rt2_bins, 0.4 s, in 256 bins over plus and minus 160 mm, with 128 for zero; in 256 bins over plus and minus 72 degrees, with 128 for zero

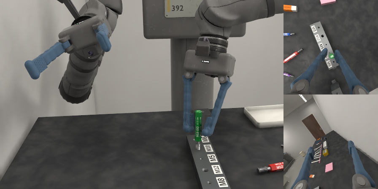R 637 -241 271, 100 0 -7, -2 -94 -34, 124. L 517 -10 77, 35 -18 -92, -44 -90 0, 25. Camera 1231 -57 421, -93 -9 -35, -8 100 -4

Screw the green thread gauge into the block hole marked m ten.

0 128 128 128 128 128 128 0 128 129 128 128 128 212 203
